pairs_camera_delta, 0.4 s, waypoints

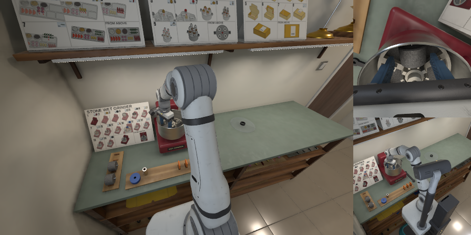R -71 51 792, 0 78 63, -71 -45 55, 66. Base. Camera 731, 0 -78 -63

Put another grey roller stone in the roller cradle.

position x=-27 y=-44 z=-57 rotation rx=+0.1 ry=+2.6 rz=+2.1 grip=+4 | base forward=+0 left=+0 turn_left=+0.0
